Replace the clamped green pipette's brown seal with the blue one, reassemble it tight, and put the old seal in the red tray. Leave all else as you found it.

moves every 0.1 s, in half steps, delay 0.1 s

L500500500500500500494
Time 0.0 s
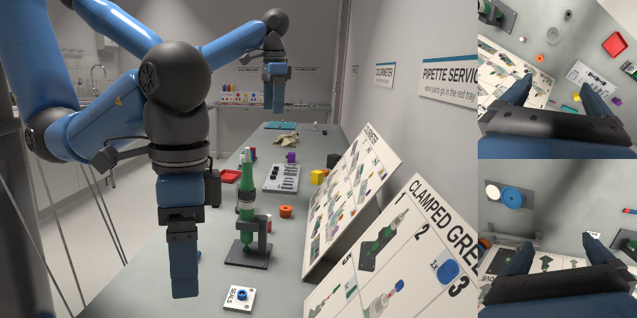C516 R484560338500600500485500599094e424527384 L526528479500600500485500599094e452495495

R504496507500500498500 L493500504498504490500
R511490520497498497496 L482498510493510479478
R518482535494498493500 L467496519491516469500
R524476546494498491500 L457494528490522461500
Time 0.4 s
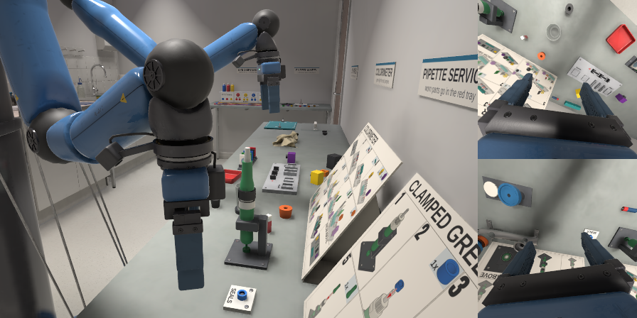C516 R486559340502600498484502599090e423527385 L523528480511599497490505599087e447501497

R528474553496498491497 L448494532491526459476
R536470562495496487500 L436494534496528462500
R542466573495496485496 L423494539501532465482
R546462578494496483500 L416496545504534472500
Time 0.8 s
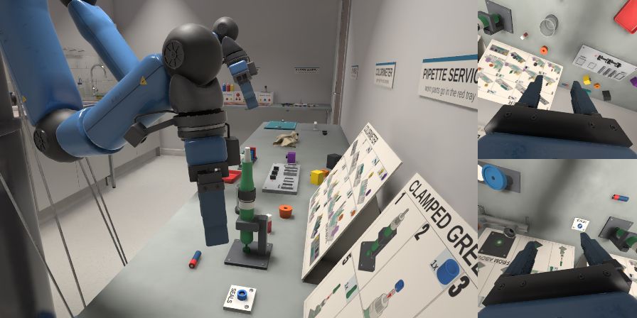C516 R493553354511599494482508598083e423528390 L510527487538591486513509599049e428519504

R548460582496496482497 L416498545506532480492
R548462582498496482500 L432500537507526484500
R548462582500494480497 L454500524506518490500
R548462582502494479500 L476500511503510495500
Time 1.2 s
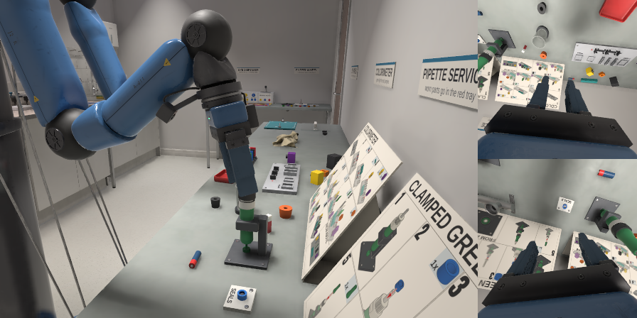C516 R502545370523597492481513597080e424529396 L495526495548585481534502594034e407529510

R548462582504496481497
R548460582504496481500
R547460584506496480496
R543462587508498482500 L500500502
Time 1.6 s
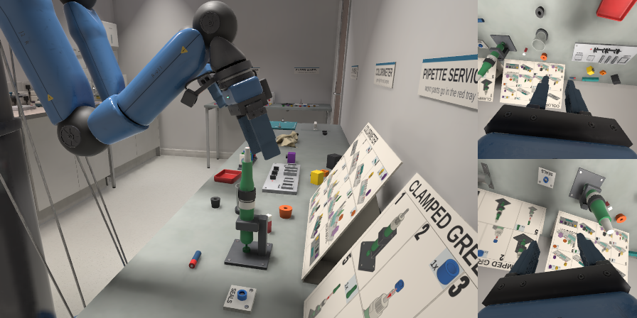C516 R513536388538592494479515597074e427528401 L492526497550585480538500593034e404531511

R537462588509498484497
R528464592510496488500
R514468595510494492497
R500474596512494497500
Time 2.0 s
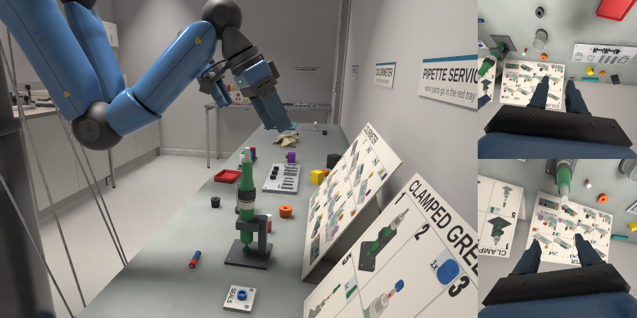C516 R522527411549587502479510597064e431527406 L492526497549585480538500593034e404530511

R486480597511494504497
R471488594508494509500
R460494590504492511500
R462496570504494511500
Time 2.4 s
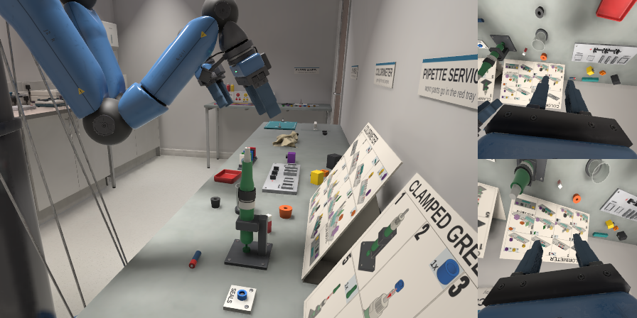C516 R518523432546588509474503597061e433526413 L492526497549585480538500593034e404530511

R473498545504496507500
R486500521501496504500
hold
R500500500
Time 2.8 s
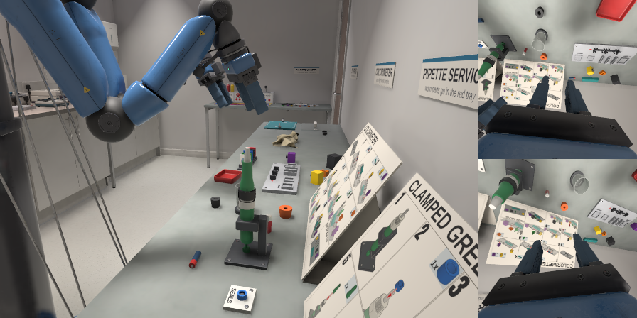C516 R512523441541590512471501596061e433525417 L492526497549585480538500593034e404530511

hold
hold
B497497498
B491489492
B483479486
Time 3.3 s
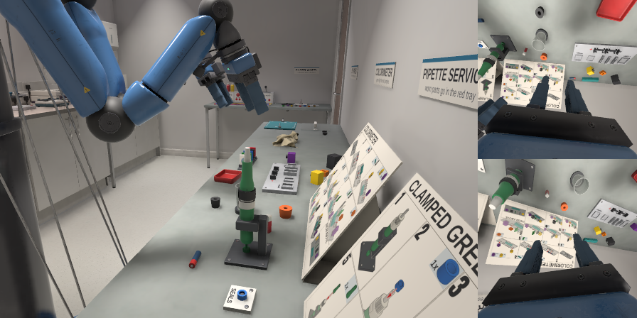C516 R512523441541591512471501596061e433525416 L492527497549585480538500592034e404530511

B477472482
B474470480
B475472481
B480477484
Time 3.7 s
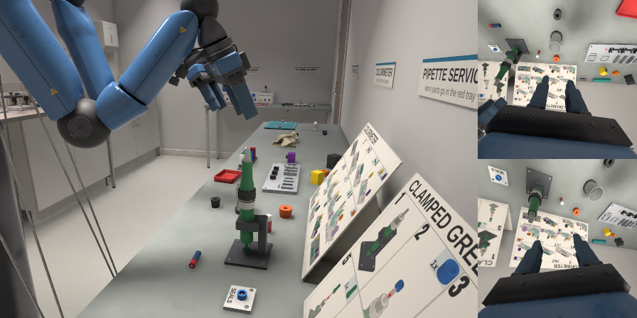C516 R504523421541591510476500597061e423525401 L486527478548585477543500590034e399530496

B488486490
B496496496
hold
hold
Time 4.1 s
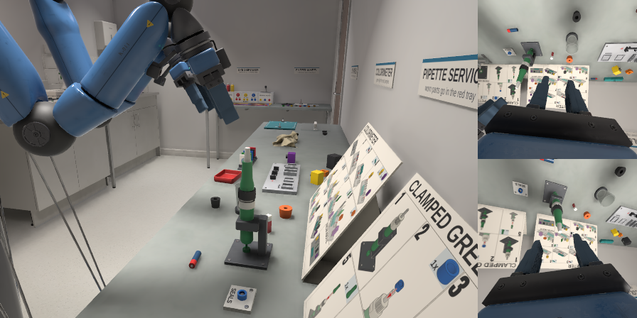C516 R496523406542590509479500598061e416525391 L481526464548585476546499589034e395530487

hold
hold
hold
hold
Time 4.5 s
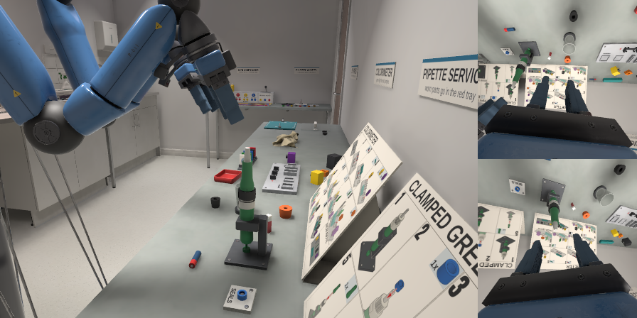C516 R498524410541591508479501598061e417525392 L483527467547585475546500589034e396530488

hold
hold
hold
R503512501500500500497
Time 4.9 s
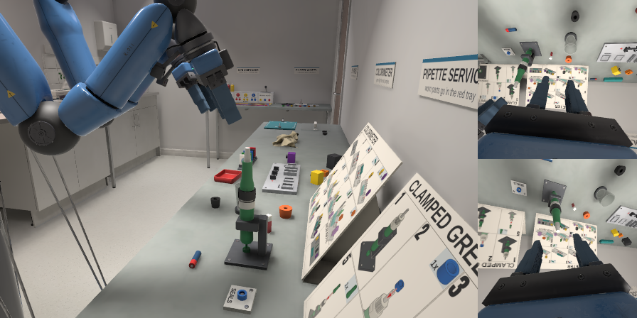C516 R497523408542590509479500598061e416525391 L482526466547585476546500589034e395530488

R504528499500500500492
R510552499
R518570503500500500487
R520580504
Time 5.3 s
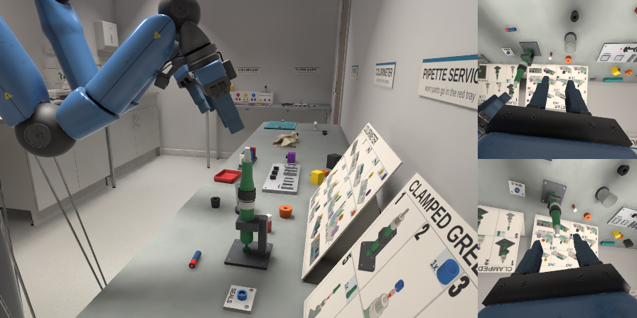C516 R499530409542591508479500598060e414526391 L482526466547585476546500589034e395530488

R521578506
R523570506
R523558506
R518544503
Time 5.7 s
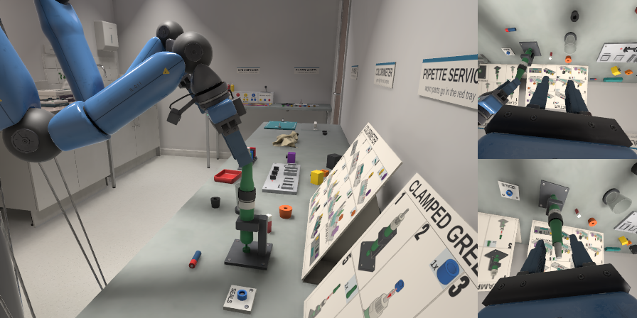C516 R503545410541591508479500598048e409528390 L482526466547585476546500589034e395530488

R511528503502500499460
R507514502502500499460
R504504501500500500460
hold
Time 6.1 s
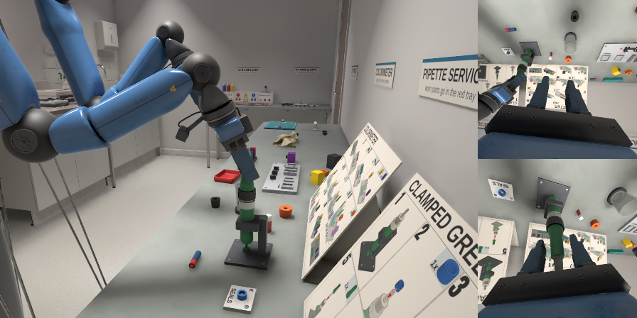C516 R507554411541591509479500598048e409528390 L482526466547585476546500589034e395530488

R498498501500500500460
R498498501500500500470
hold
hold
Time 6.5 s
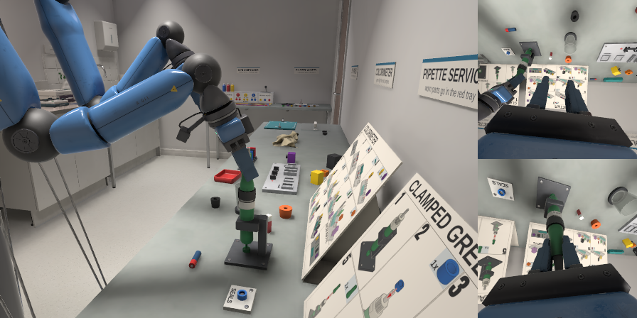C516 R507554410541591509479500598023e409528390 L482526466547585476546500589034e395530488

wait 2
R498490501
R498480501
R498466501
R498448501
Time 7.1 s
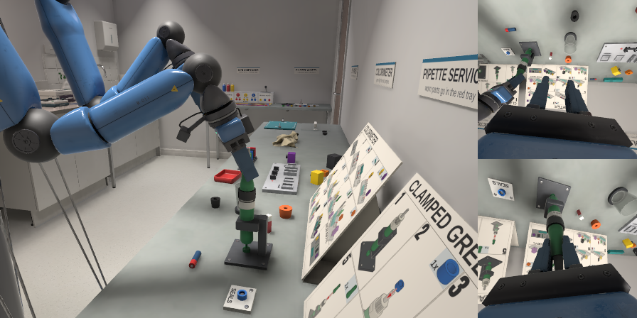C516 R507554410541591509479500598023e409528390 L483527466547585476546500589034e395531488

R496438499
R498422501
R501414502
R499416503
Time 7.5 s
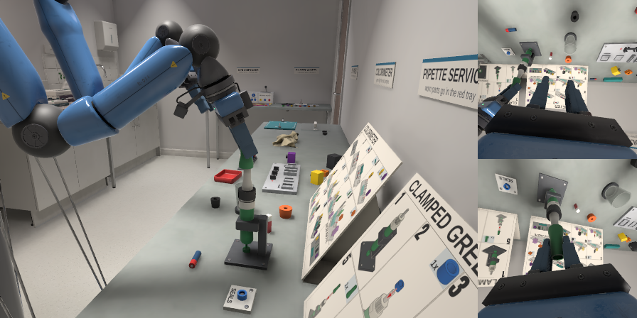C516 R507540411542590509479500598024e415526391 L482526466547585476546500589034e395530488

R486436510500496500500
R471462522500494500500
R456490533500490500500
R447516539500488500500
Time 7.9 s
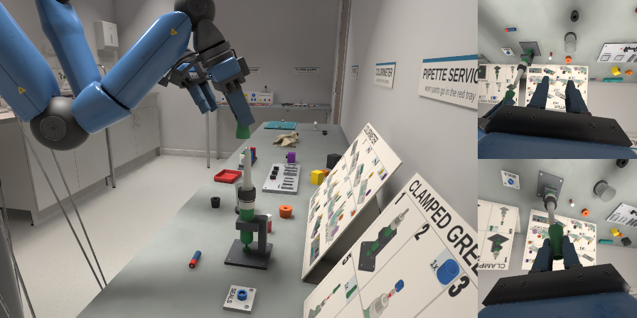C516 R504526413541591510477500597023e420523393 L482527466547585476546500589034e395530488

R456548533500490500500
R467574523500492500500
R474588518500494500500
R476594518500494500500
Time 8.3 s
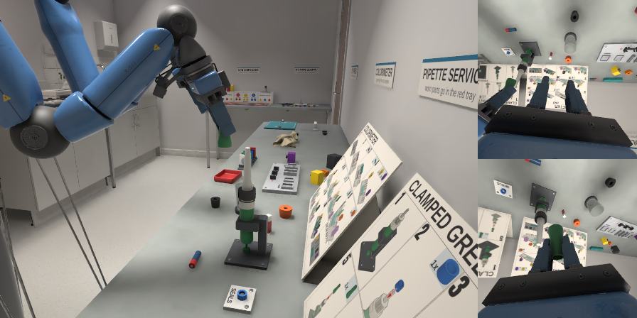C516 R494535420540591513469500595023e408528393 L482526466547585476546500589034e395530488

R474598518500494500500
R474596518500494500500
R474596518500494500500
R476596518500494500500
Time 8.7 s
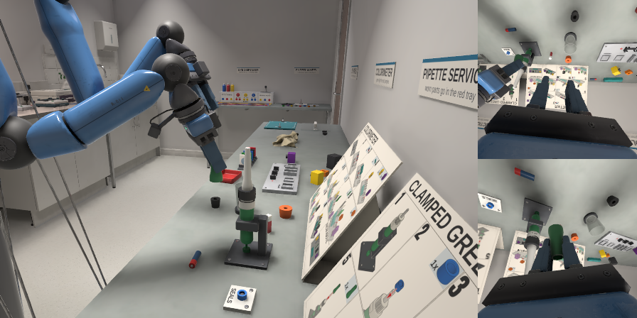C516 R489557424540591514465501594023e396532390 L482526466547585476546500589034e395530488

R476596518500492500500
R476596516502492499500
R479592513
R485586511499496498500
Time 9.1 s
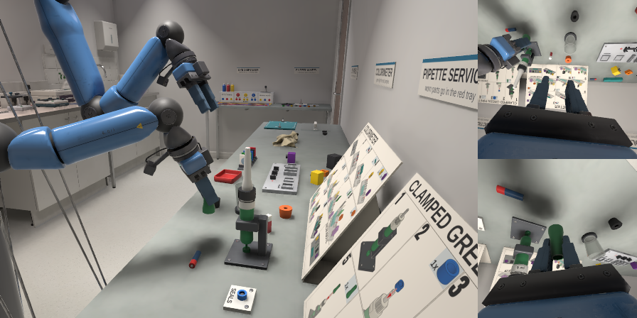C516 R484579428539591516460500592023e388533387 L482526466547585476546500589034e395530488

R491564505
R498542501500500500500
R500526500
R500514500
